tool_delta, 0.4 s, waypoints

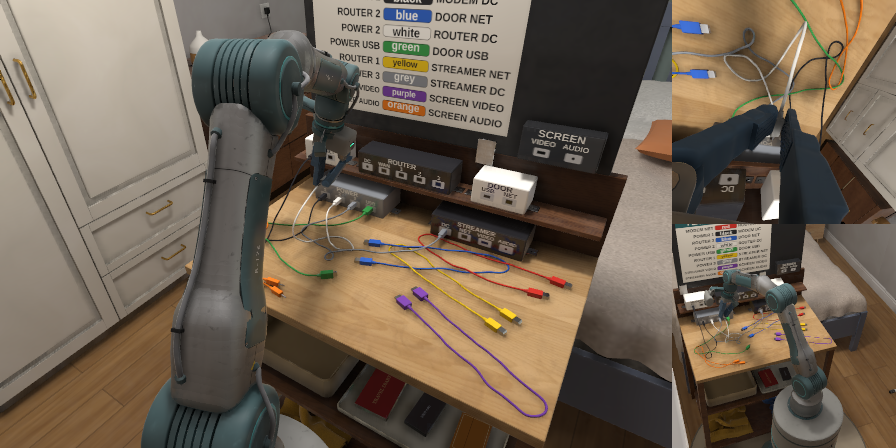R -60 491 914, -19 97 17, -85 -25 46, 10. Base. Camera 645, -3 56 83, 100 5 0

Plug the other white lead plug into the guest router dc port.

R418463503501497509497 B500500500
